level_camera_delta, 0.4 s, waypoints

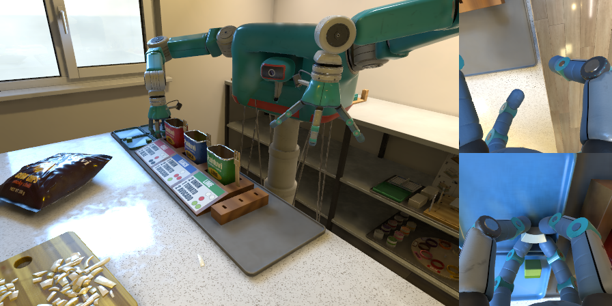R -254 425 1051, 5 100 -7, -9 -7 -99, 17, tips 0 -16 123, 14 0 122, 0 15 123, -14 0 123. L 195 241 613, -4 100 1, 33 0 94, 40, tips 0 26 123, 95 0 110, 0 -26 123, -96 0 109. Base. Camera 449, 1 42 91, 100 -2 0

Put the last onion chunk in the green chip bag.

R500497499500499500485t500505499i497500498m500496499r503500499 L500500500500500500501t500500500i502500498m500500500r500500501 B500500500
